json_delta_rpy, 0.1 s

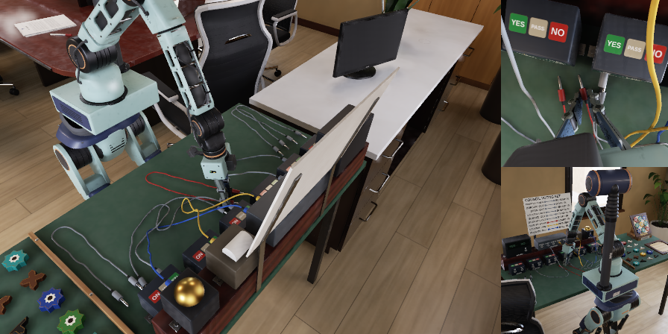R 525 32 22, 16 8 -98, 45 -89 0, 12. Base. Camera 1016 -535 833, -43 60 -67, 79 61 3

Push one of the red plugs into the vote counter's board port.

{"arm": {"position": {"x": -1.8, "y": 2.2, "z": 6.7}, "rotation": {"roll": 0.0, "pitch": -0.1, "yaw": -0.2}, "grip": 0.00}}
